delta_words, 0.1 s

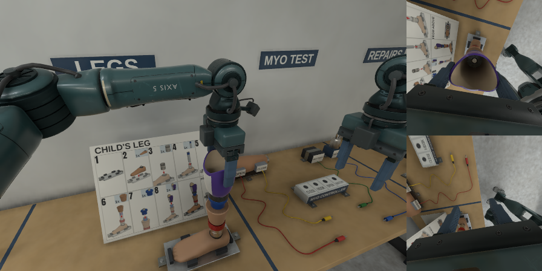R 334 266 323, 0 100 -1, 37 -1 -93, 64. L 39 279 357, -1 100 1, 34 1 -94, 83. Base. Camera 572, 0 47 88, 100 0 0

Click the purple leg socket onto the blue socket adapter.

R up 1 L left 1 down 4 near 1 tipleft 1 open 18 B500500500
